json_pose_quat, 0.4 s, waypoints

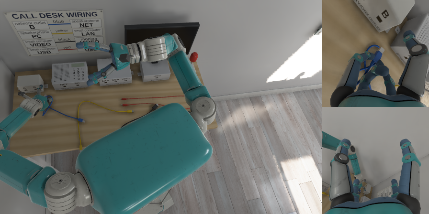R 305 52 629, 27 96 -7, 96 -27 -4, 126, tips 0 -73 123, 72 0 123, 0 72 123, -72 0 123. L 610 235 42, 54 -29 -79, 77 -22 60, 46, tips 0 77 118, 12 0 123, 0 17 79, -10 0 121. Base. Camera -116 159 1196, 30 -35 -89, -54 -83 15
{"right": {"position": [0.305, 0.052, 0.629], "rotation": [0.425, -0.591, -0.431, -0.534], "gripper": 0.126, "thumb": [0.000, -0.073, 0.123], "index": [0.072, 0.000, 0.123], "middle": [0.000, 0.072, 0.123], "ring": [-0.072, 0.000, 0.123]}, "left": {"position": [0.610, 0.235, 0.042], "rotation": [0.292, 0.768, 0.554, 0.139], "gripper": 0.046, "thumb": [0.000, 0.077, 0.118], "index": [0.012, 0.000, 0.123], "middle": [0.000, 0.017, 0.079], "ring": [-0.010, 0.000, 0.121]}, "base": [0.000, 0.000, 0.000]}

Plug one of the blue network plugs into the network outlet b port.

{"right": {"position": [0.305, 0.051, 0.630]}, "left": {"position": [0.609, 0.235, 0.043], "rotation": [0.288, 0.770, 0.552, 0.139], "gripper": 0.058, "thumb": [0.000, 0.089, 0.114], "index": [-0.007, 0.000, 0.112], "ring": [0.008, 0.000, 0.110]}, "base": [0.000, 0.000, 0.001]}
